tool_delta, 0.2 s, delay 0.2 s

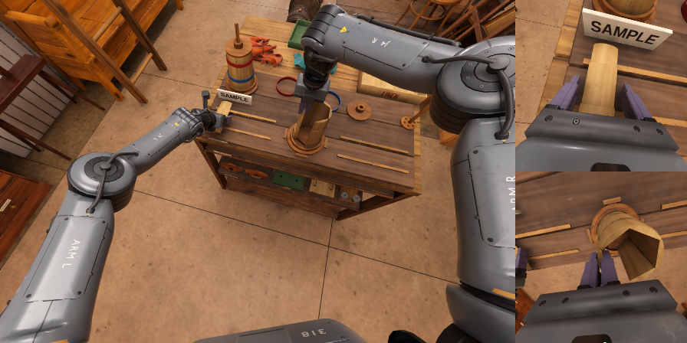R 161 559 448, -1 100 0, 96 1 -27, 9. L -163 714 531, 18 74 64, 96 0 -27, 74. Base. Camera 1594, 0 93 36, 100 0 0

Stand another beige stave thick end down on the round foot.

R500499502500500500525 L500500502500500500468 B500500500
